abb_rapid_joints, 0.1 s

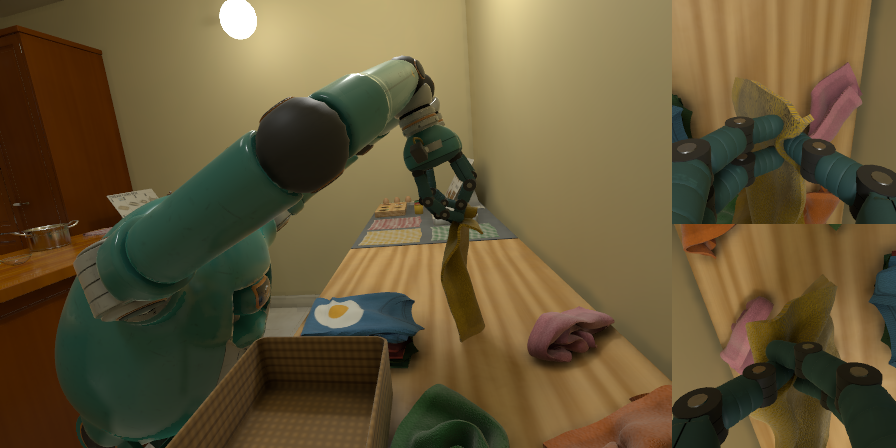R joints 143 43 -71 84 96 -103 -96, 549 -8 1038, 30 -3 -95, -93 19 -30, 0, tips 0 -1 144, 12 -3 144, -12 13 146. L joints 150 66 -88 93 -74 91 56, 564 143 1036, 28 -1 -96, 96 -5 28, 0, tips 0 8 145, 12 -8 145, -12 -7 144. Torso joints 322. Base. Camera 506 -626 1156, -25 95 -18, 96 23 -12
T_ROB_R: MoveAbsJ [142.8,43.3,-70.6,83.8,95.5,-102.6,-96.4], vmax, fine, tool0;
T_ROB_R: g_MoveTo 0.0;
T_ROB_R: Set_thumb [0.0,-1.5,143.7];
T_ROB_R: Set_index [11.5,-3.3,144.4];
T_ROB_R: Set_middle [-11.5,12.5,145.8];
T_ROB_L: MoveAbsJ [150.3,66.1,-88.3,93.4,-73.6,91.0,56.0], vmax, fine, tool0;
T_ROB_L: g_MoveTo 0.0;
T_ROB_L: Set_thumb [0.0,8.0,144.5];
T_ROB_L: Set_index [11.5,-8.4,145.4];
T_ROB_L: Set_middle [-11.5,-7.0,144.3];
Set_torso [321.7];
Set_base [0.0,0.0,0.0];

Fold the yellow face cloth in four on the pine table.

T_ROB_R: MoveAbsJ [142.8,43.4,-70.1,83.8,94.6,-102.2,-102.3], vmax, fine, tool0;
T_ROB_R: Set_thumb [0.0,24.9,124.4];
T_ROB_R: Set_index [11.5,-22.7,131.8];
T_ROB_R: Set_middle [-11.5,-11.4,134.2];
T_ROB_L: MoveAbsJ [151.0,67.8,-88.2,95.7,-74.4,90.8,58.2], vmax, fine, tool0;
T_ROB_L: Set_thumb [0.0,-20.8,126.2];
T_ROB_L: Set_index [11.5,14.1,134.0];
T_ROB_L: Set_middle [-11.5,11.4,134.7];
Set_base [-0.2,0.0,0.0];
